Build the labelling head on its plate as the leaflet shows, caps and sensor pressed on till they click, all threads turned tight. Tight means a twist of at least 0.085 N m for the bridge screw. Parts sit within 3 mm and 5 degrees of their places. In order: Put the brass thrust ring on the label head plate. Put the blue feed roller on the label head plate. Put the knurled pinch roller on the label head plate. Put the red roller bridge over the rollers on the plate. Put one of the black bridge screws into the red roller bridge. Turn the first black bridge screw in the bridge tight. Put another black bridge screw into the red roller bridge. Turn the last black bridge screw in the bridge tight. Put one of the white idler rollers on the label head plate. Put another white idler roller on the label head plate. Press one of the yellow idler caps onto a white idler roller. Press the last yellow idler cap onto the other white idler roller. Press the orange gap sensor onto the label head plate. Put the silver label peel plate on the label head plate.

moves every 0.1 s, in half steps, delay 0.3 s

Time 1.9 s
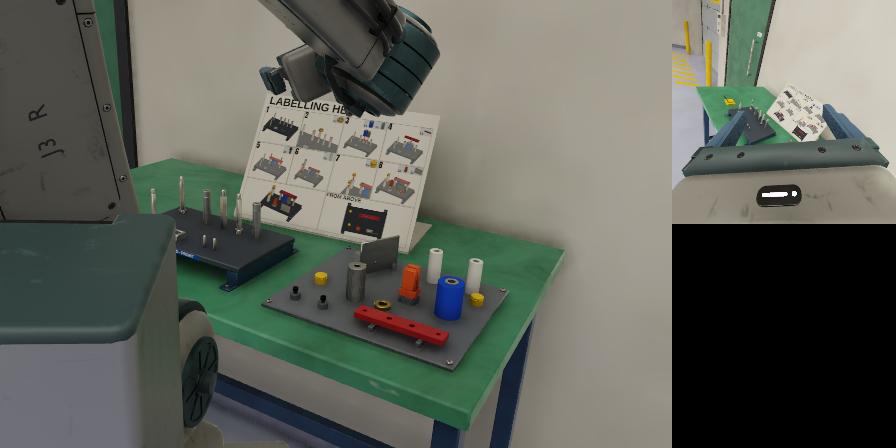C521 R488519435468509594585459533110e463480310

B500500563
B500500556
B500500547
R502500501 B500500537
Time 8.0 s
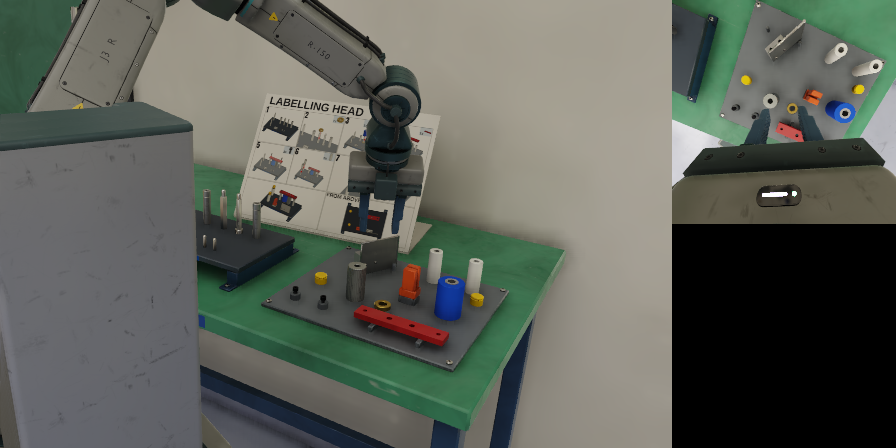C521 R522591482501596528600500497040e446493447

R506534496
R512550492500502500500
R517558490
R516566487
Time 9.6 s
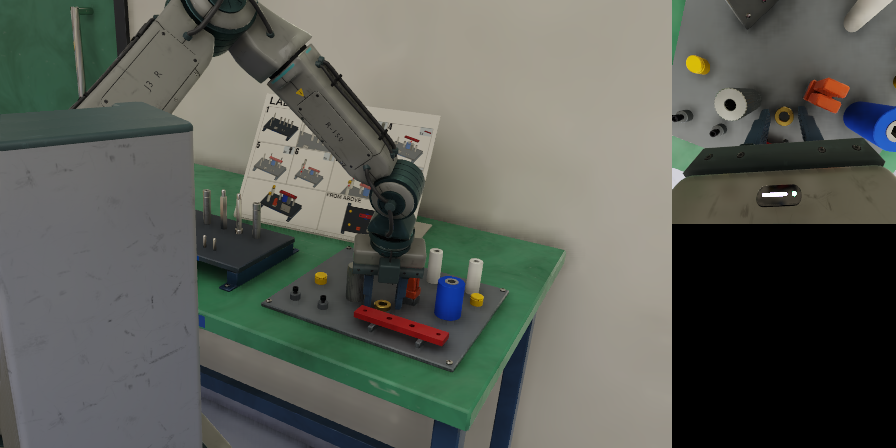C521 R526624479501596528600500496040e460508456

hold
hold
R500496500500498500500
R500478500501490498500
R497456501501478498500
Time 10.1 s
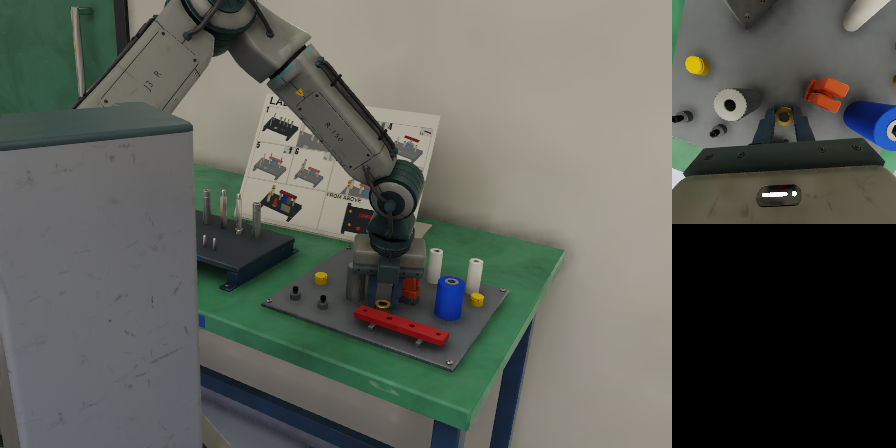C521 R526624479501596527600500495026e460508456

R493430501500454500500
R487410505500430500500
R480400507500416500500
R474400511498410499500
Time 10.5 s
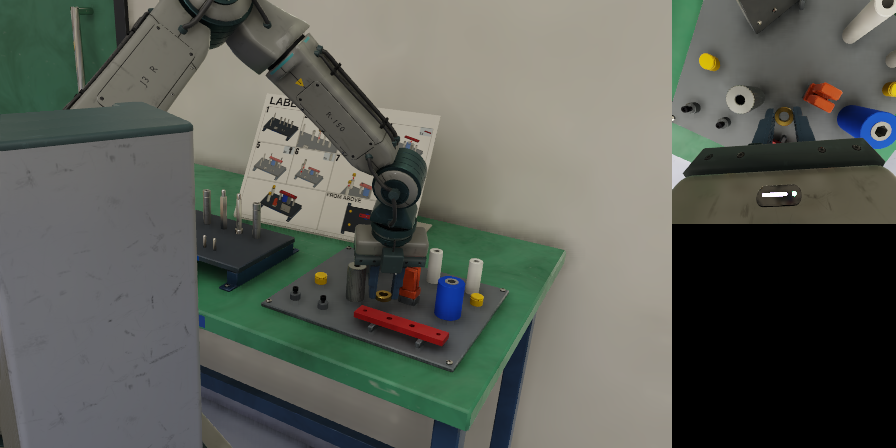C521 R525615479497596528599499513027e459504453

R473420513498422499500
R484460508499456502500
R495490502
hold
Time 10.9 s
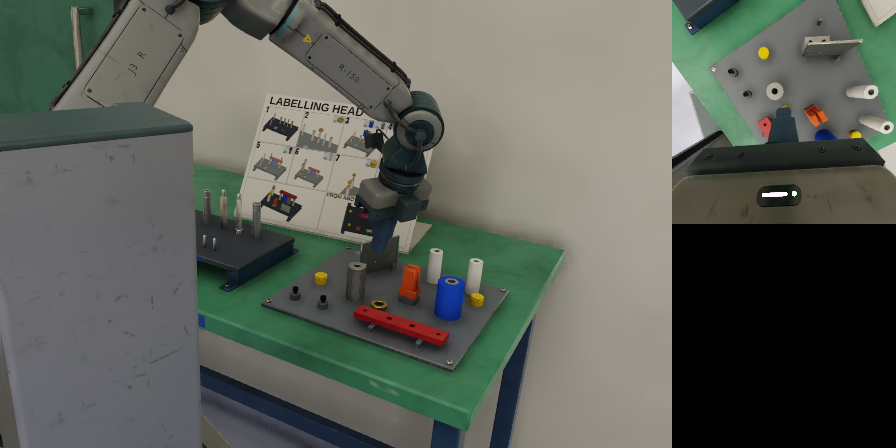C521 R520596481483596521574499567000e457497446

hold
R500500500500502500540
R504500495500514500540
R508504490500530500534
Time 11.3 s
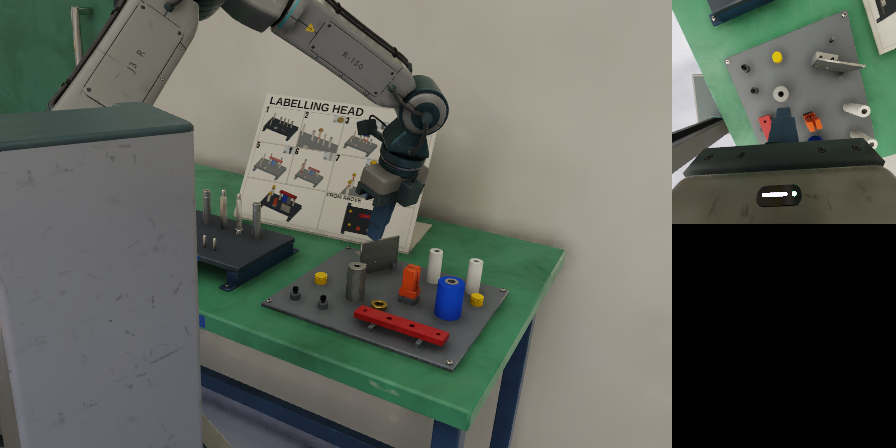C521 R520594482480596520570500571000e457497446

R512518488500552500500
R514532487500566500500
R513540490500568500500
R509538493500560500500
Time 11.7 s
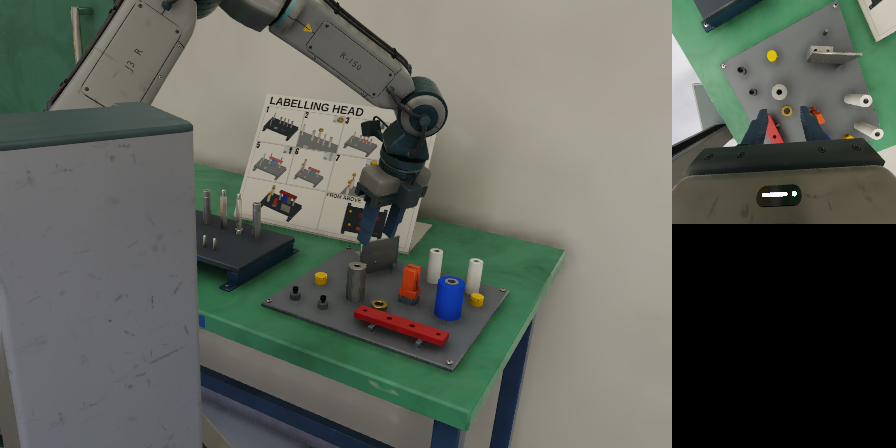C521 R521595480483596522580500560046e457496446

R506530496500544500500
R504518500500528500500
R502510501500514500500
hold
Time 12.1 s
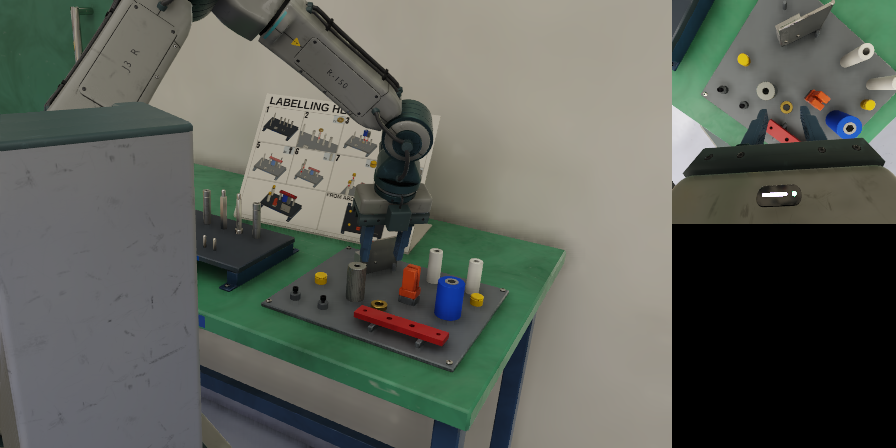C521 R524604478496596527599500515046e454498448

hold
hold
R500516500
R502534501
R502554501
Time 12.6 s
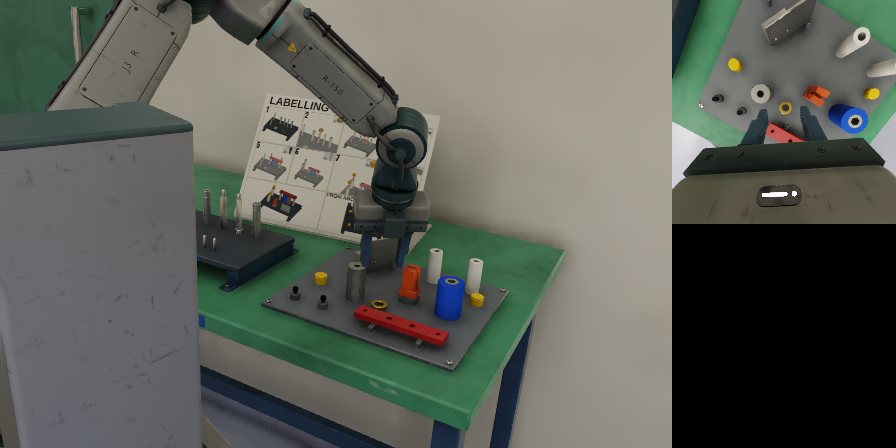C521 R524605478498596528600500509046e454498449

R502564501
R500564500
R500554500
R500536500
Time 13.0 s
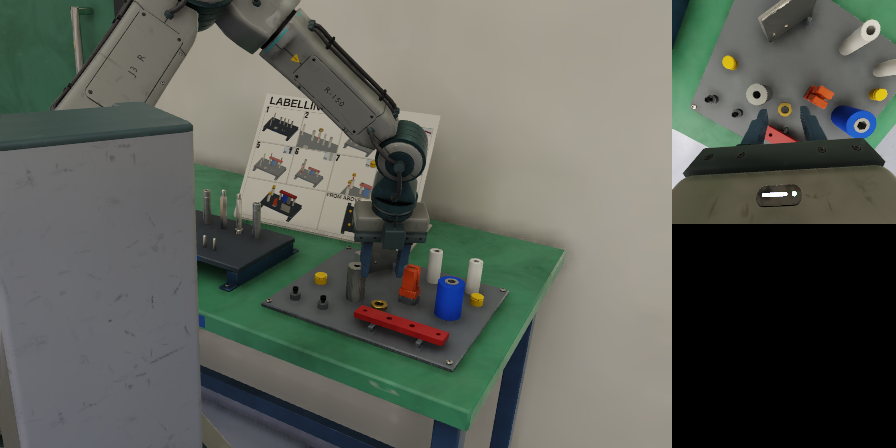C521 R524613479497596527600500509046e458503452

R500522500
R500510500
hold
hold
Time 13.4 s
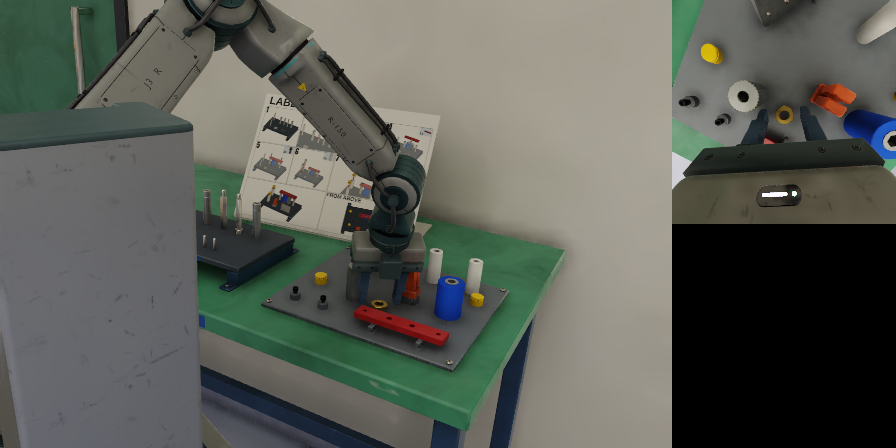C521 R524623478497596527600500509046e462507454

hold
R500500500500500500460
R500500500500500500460
R500500500500500500474
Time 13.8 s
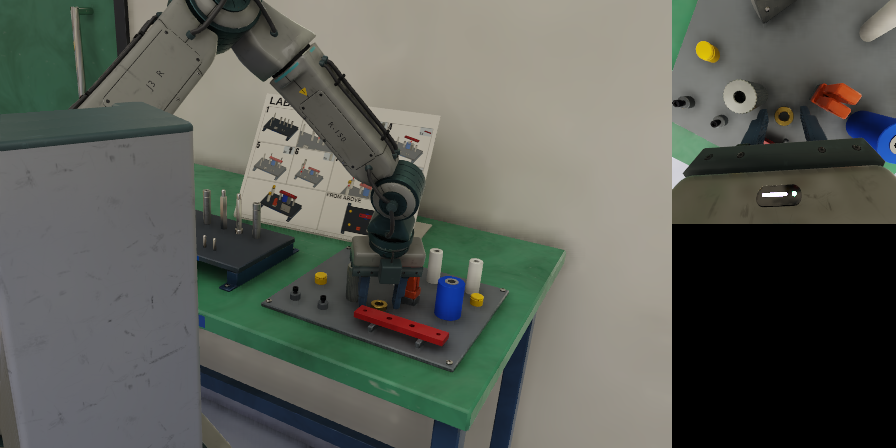C521 R524624478498596527600500509046e462507455

hold
R500488500498496499500
R498470499498486499500
R493446501500468500500
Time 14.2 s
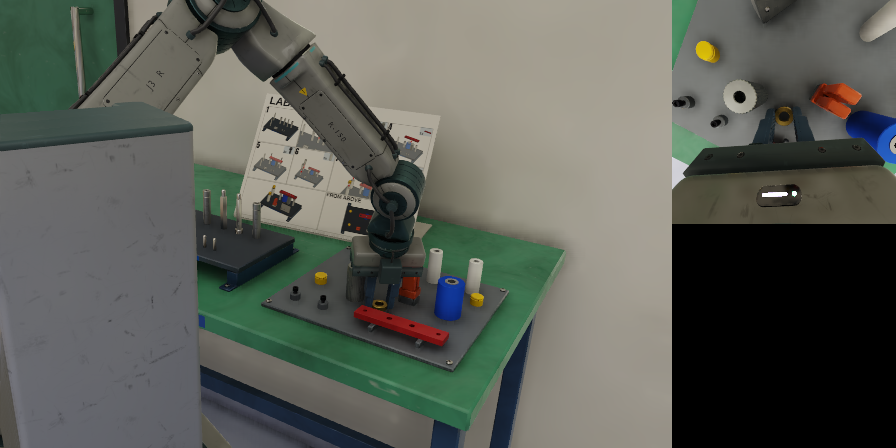C521 R524624478497596527600500509025e462507455

R488422503500442500500
R482410507500424500500
R474408515500414500500
R465414520500410500500
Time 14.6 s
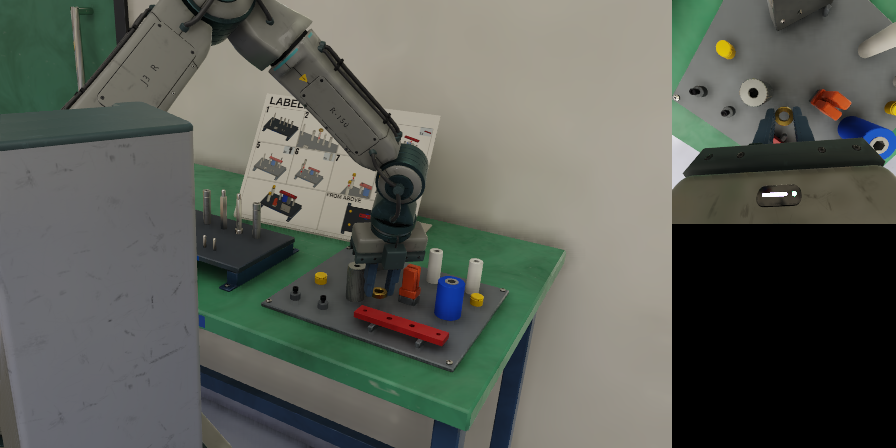C521 R523616479493596526597500525025e460504453

R457422525500410500500
R451434529499410502500
R448442535497410501500
R445452538498410499500
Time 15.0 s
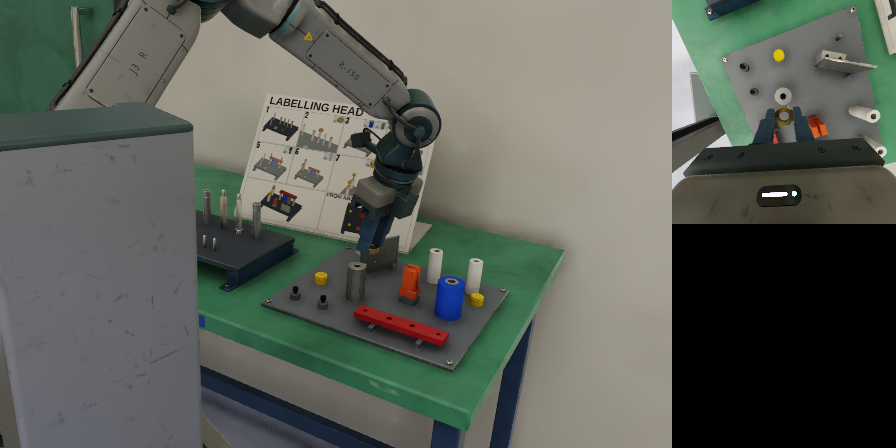C521 R517598482479596517563500577025e458498447

R442458539500410500500
R442466541500410500500
R443474543500412500500
R442480545500412500500
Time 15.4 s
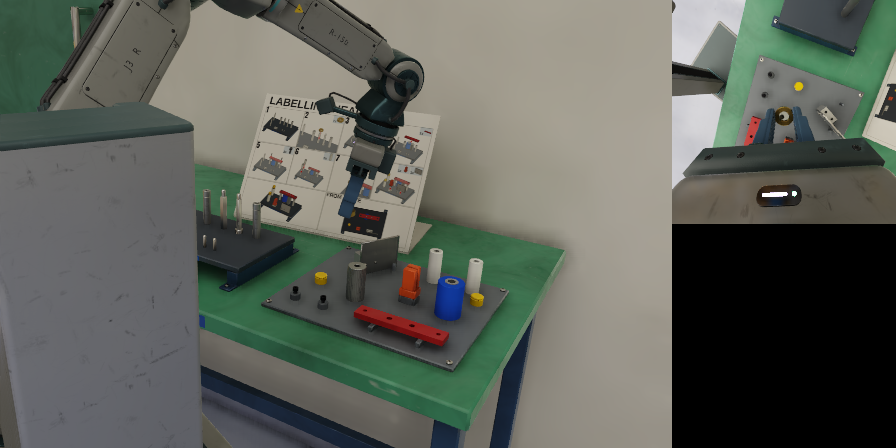C521 R506586490473596500502500600025e454495446

R443484543500410500500
R444488546498410499500
R443492548498410499500
R442496549500412500500
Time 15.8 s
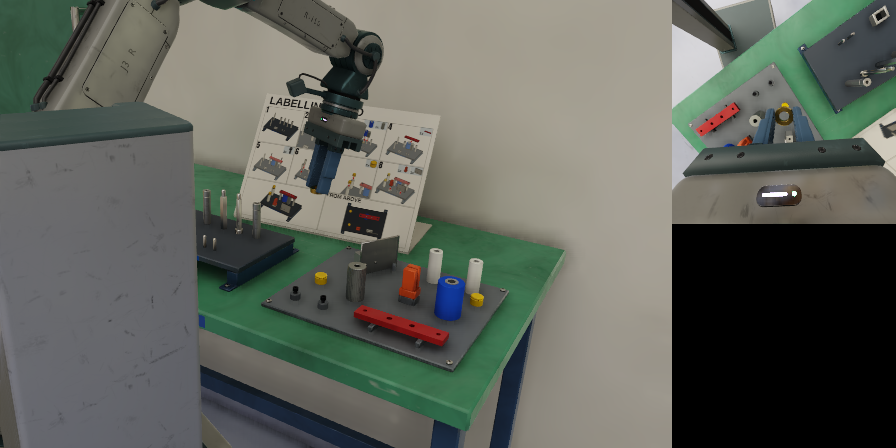C521 R494581499478596484441500581025e449495448

R442498549500412500500
R441502551500410500500
R441506553500410500500
R440508555500410500500
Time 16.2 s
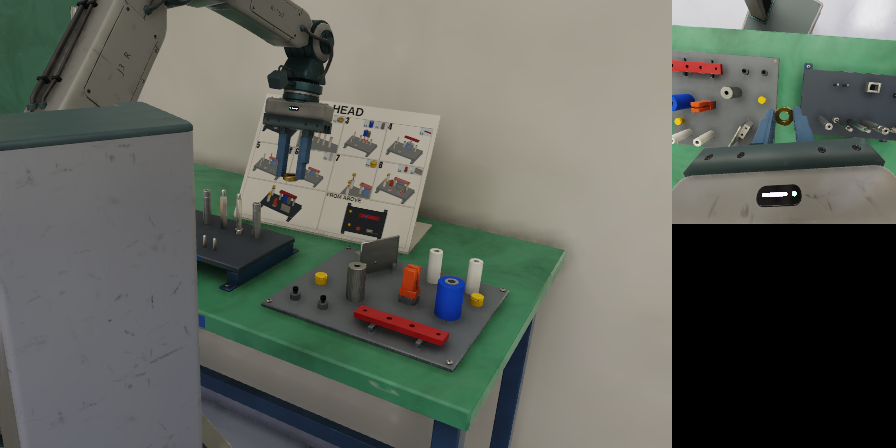C521 R481579510495596473402500520025e442497453

R439512557501410498500
R436516560501410498500
R434518563500410500500
R435522562500414500500
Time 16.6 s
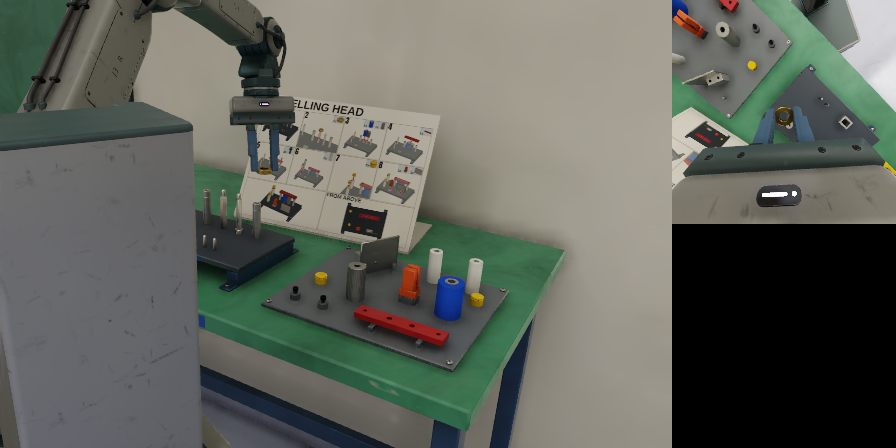C521 R468581522513596475411500455025e435499456

R437528558500422500500
R447530547500438500500
R467528532502458501500
R485524515502478501500
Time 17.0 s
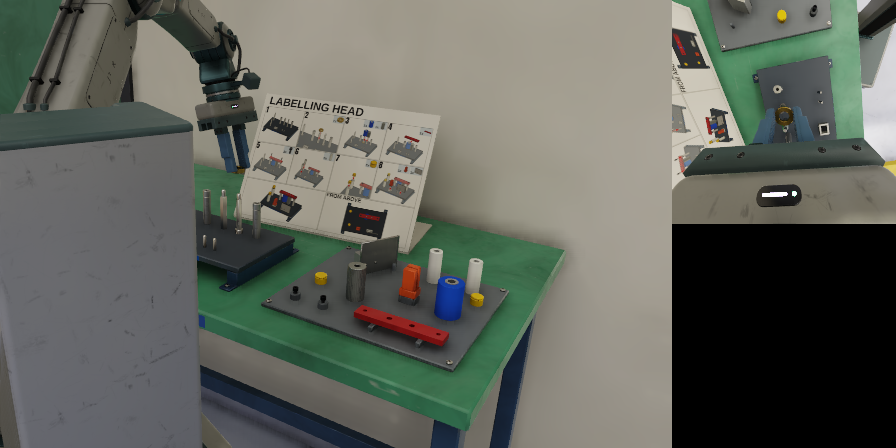C521 R456585533524596485448500415025e431501458

R496514505
R500508500500498500500
hold
hold
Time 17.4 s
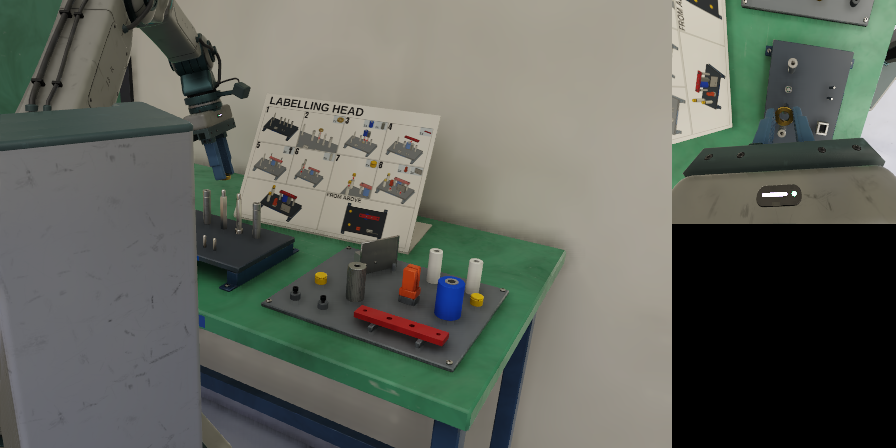C521 R450591539527596492473500404025e428503461

R500498500
hold
R500504500
R500516500
R501522498
